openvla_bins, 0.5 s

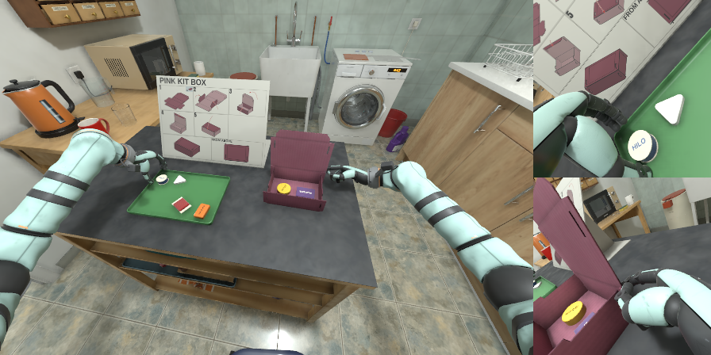R 197 16 578, -89 46 5, -25 -57 79, 0, tips 28 66 79, 24 92 102, 4 33 54. L -369 -13 613, 1 70 71, -20 70 -68, 54, tips 13 -6 105, 18 -72 105, 4 -73 105. Base. Head 2 31. Camera 470, -1 -70 -71

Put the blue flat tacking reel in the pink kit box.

128 128 128 128 128 128 0 128 128 128 128 128 128 128 128 128 131 136 140 128 128 128 143 128 121 128 128 132 128 128 130 128 128 128 128 128 128
